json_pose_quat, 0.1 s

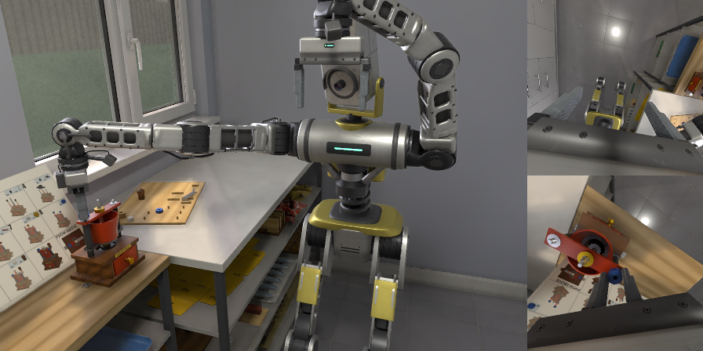R 466 -600 196, 0 0 -100, 71 70 0, 25. L 403 13 485, 0 0 -100, 0 -100 0, 110. Base. Camera 1202 189 624, -88 -35 -33, -36 93 -3
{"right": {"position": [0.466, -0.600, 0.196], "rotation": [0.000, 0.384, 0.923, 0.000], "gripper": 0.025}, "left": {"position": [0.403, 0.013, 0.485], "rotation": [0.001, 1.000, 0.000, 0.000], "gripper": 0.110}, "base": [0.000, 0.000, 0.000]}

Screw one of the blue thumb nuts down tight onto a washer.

{"right": {"gripper": 0.035}}
